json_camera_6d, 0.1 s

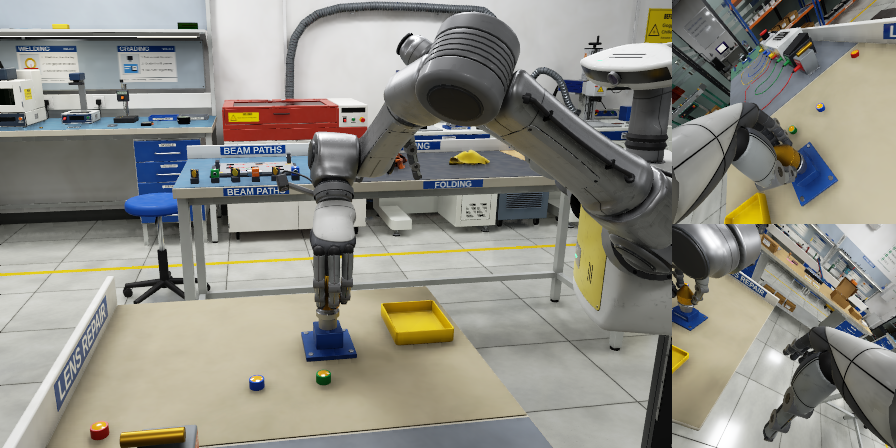R 108 -101 1202, 0 96 27, -100 2 -5, 104, tips 9 -10 133, 25 112 135, 7 113 135, -11 113 131. L -16 112 938, 0 96 28, -6 -28 96, 30, tips 15 -28 134, 26 -72 136, 6 -75 136, -11 -67 131. Camera 1282, 0 -96 -28
{"right": {"position": [0.108, -0.101, 1.202], "rotation": [0.056, 0.273, -0.960, -0.998, 0.017, -0.053], "gripper": 0.104, "thumb": [0.009, -0.010, 0.133], "index": [0.025, 0.112, 0.135], "middle": [0.007, 0.113, 0.135], "ring": [-0.011, 0.113, 0.131]}, "left": {"position": [-0.016, 0.112, 0.938], "rotation": [-0.998, 0.017, -0.055, -0.058, -0.278, 0.959], "gripper": 0.030, "thumb": [0.015, -0.028, 0.134], "index": [0.026, -0.072, 0.136], "middle": [0.006, -0.075, 0.136], "ring": [-0.011, -0.067, 0.131]}}

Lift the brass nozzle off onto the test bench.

{"right": {"position": [0.108, -0.101, 1.203], "rotation": [0.056, 0.274, -0.960, -0.998, 0.018, -0.053], "gripper": 0.104, "thumb": [0.009, -0.010, 0.133], "index": [0.025, 0.112, 0.135], "middle": [0.007, 0.113, 0.135], "ring": [-0.011, 0.113, 0.131]}, "left": {"position": [-0.015, 0.112, 0.938], "rotation": [-0.998, 0.017, -0.055, -0.058, -0.277, 0.959], "gripper": 0.014, "thumb": [0.017, -0.055, 0.126], "index": [0.024, -0.055, 0.131], "middle": [0.006, -0.065, 0.133], "ring": [-0.011, -0.067, 0.131]}}
